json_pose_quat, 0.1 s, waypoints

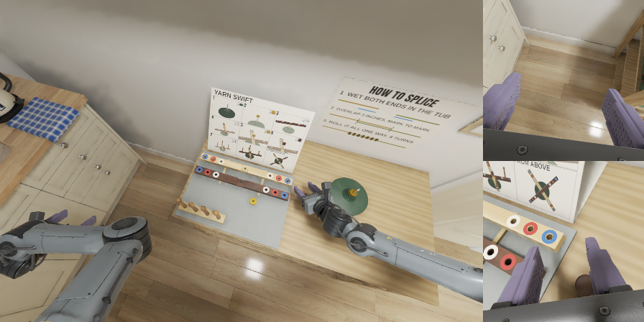R 478 -239 104, 73 24 -64, 32 -95 0, 50. L 338 598 127, 67 -1 -74, -16 -98 -13, 94. Camera 221 2 888, 43 1 -90, 3 -100 0
{"right": {"position": [0.478, -0.239, 0.104], "rotation": [0.067, -0.892, -0.146, -0.422], "gripper": 0.050}, "left": {"position": [0.338, 0.598, 0.127], "rotation": [0.032, -0.928, 0.098, -0.357], "gripper": 0.094}}

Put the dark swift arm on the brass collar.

{"right": {"position": [0.488, -0.181, 0.102], "rotation": [0.125, -0.863, -0.269, -0.408]}}
